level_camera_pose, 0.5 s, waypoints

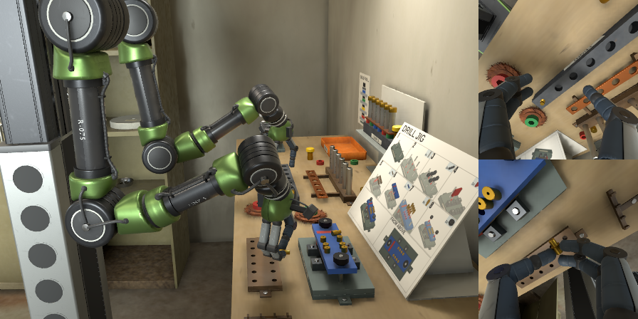R 66 460 830, 0 100 0, -53 0 -85, 3, tips 0 -12 129, 12 11 131, -12 6 129. L 117 430 1339, 0 100 0, 75 0 66, 78, tips 0 48 146, 12 -47 147, -12 -47 147. Base. Camera 531, -1 29 96, 100 4 0
R516615457500600500447500415003t500500500i500500500m500500500 L529607585500600500575500566078t500500500i500500500m500500500 B500500500

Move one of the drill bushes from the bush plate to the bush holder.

R510627452500600501468501405000t500502500i500496498 L529607585500600500575500566079 B501500501
